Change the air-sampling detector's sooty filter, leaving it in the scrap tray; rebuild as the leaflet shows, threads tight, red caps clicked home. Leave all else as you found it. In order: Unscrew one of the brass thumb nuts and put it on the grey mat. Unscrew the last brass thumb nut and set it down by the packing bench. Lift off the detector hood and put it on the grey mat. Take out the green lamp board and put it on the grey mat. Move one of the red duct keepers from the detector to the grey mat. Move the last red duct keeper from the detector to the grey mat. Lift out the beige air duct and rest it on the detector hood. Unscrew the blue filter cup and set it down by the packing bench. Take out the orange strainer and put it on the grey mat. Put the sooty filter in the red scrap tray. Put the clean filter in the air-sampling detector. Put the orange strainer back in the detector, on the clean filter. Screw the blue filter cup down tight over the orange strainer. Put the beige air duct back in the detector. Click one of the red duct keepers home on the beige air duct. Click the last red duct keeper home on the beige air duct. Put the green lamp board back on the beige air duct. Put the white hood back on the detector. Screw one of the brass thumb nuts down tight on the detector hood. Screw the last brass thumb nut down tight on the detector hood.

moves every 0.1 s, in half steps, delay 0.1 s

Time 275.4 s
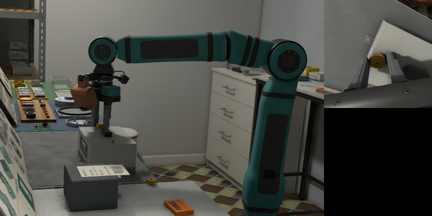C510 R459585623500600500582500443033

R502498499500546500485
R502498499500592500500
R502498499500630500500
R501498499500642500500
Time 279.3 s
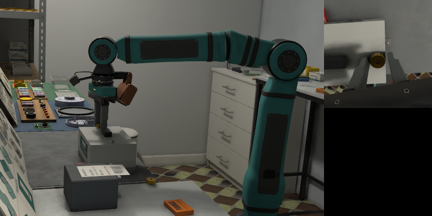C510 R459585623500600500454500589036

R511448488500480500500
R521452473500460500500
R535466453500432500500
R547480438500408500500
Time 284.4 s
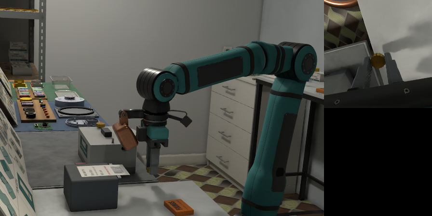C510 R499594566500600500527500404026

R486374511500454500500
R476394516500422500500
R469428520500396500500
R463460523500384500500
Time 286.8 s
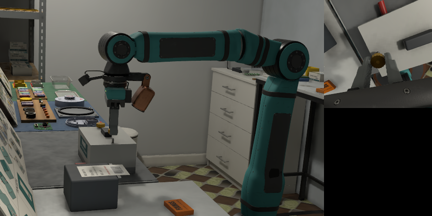C510 R471579583500600500484500599026

hold
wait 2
R502500500
R502502500
R502506500
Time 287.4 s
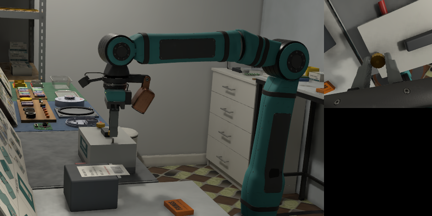C510 R471580583500600500484500599026

R502508500
R502510500
R502512500
R502514502
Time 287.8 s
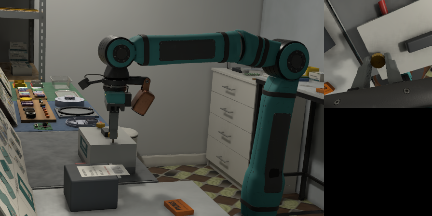C510 R471582582500600500484500599026

R502514502
hold
hold
R502498500
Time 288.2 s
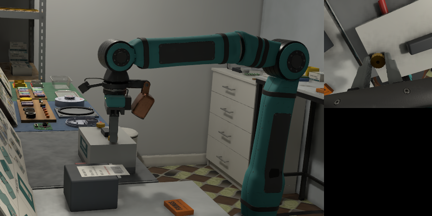C510 R471584583500600500484500599026

hold
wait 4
R500498500500546500504
R500498500500592502500
R500498500500630502500
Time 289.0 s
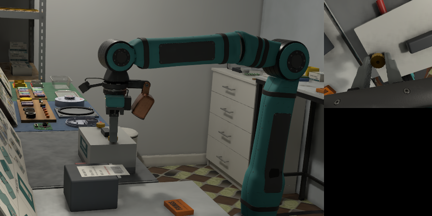C510 R471584583500600500504500600026

R500498502500642502500
R500498502500646500500
R501498502500646500500
R501498502500648500500
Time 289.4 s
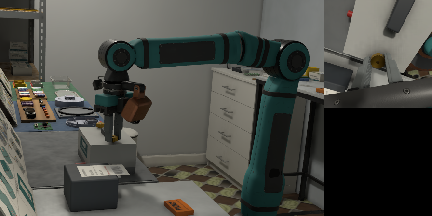C510 R471584583500600500575500566026

R502498501500648500500
R502498501500648500500
R502498501499646502500
R500498500500646502500
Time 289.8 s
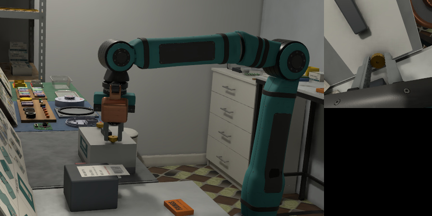C510 R471584583500600500599500488026

R500498500500646500500
R501498502500646500500
R501498502501646502500
R501498501501646501500
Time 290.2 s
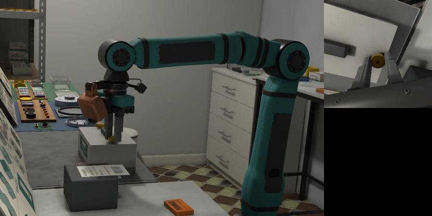C510 R471584583500600500558500418026

R502498501502646501500
R502498501500646500500
R502498500500646500500
R500498502500646500500
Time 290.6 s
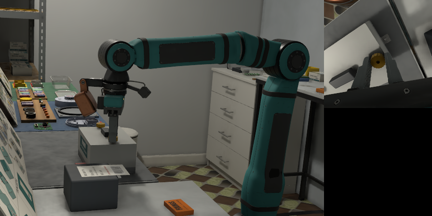C510 R471584583500600500479500402026

R500498502500646500500
R501498502500646500500
R501498502500648500500
R501498501500648500500
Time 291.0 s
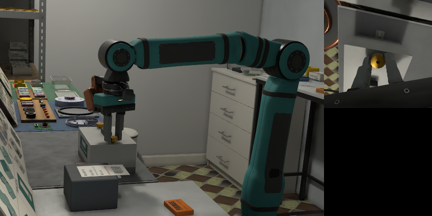C510 R471584583500600500413500450026

R502498501500646500500
R502498501500646500500
R500498500500646500500
R500498502500646500500
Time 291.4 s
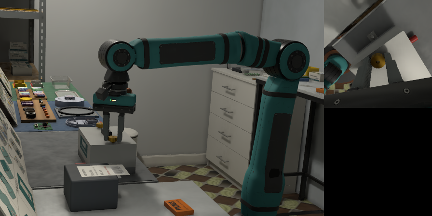C510 R471584583500600500405500531026

R501498502500638500500
R501498502500600500500
R501498501500556500500
hold
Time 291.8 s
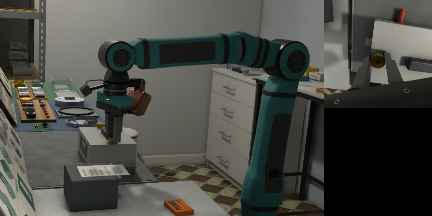C510 R471584583500600500442500581026

hold
hold
hold
R502498501500454500510
R502498501500408500507
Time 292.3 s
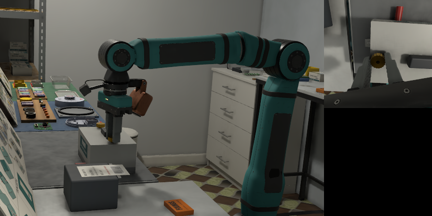C510 R471584583500600500443500582027

R502498501500370500500
R501498501500358500500
R503498501500354500500
R502498499500354500500
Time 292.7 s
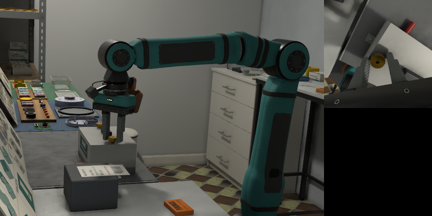C510 R471584583500600500404500527033

R502498500500354500500
R502498500500354500500
R502498500500354502500
R502498501499352502500
